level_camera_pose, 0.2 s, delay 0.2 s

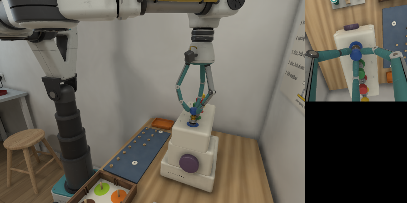R 135 210 477, 0 100 0, -44 0 90, 23, tips 0 -18 198, 15 9 199, -17 9 199. Base. Camera 500, 0 36 93, 100 -1 0
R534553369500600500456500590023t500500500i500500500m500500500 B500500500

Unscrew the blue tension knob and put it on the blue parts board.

R534552369500600500401500515008t500508499i489492496m514494495
